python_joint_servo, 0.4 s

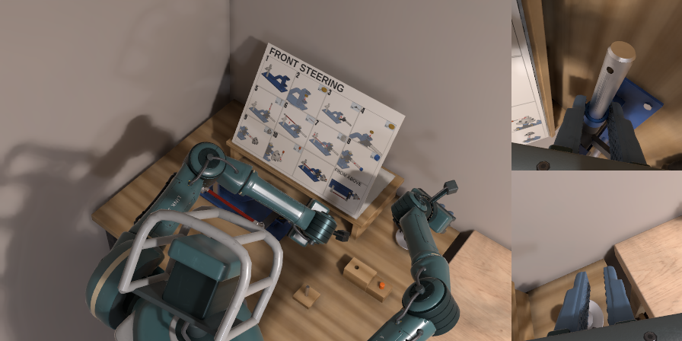R joints 110 14 -126 65 -110 50 79, 728 -153 187, 75 -16 -65, -22 -98 0, 17. L joints 100 13 -117 89 -113 93 -2, 545 143 87, 41 55 -73, -87 -1 -50, 24. Torso joints 377. Base. Camera -382 -438 1533, 51 40 -76, 64 -77 2
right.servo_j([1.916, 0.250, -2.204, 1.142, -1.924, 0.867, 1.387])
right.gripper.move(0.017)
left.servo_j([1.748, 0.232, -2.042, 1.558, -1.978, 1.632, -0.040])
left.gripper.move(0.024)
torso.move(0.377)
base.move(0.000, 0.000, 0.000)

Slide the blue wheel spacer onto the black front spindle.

left.servo_j([1.749, 0.236, -2.043, 1.559, -1.977, 1.633, -0.037])
left.gripper.move(0.038)
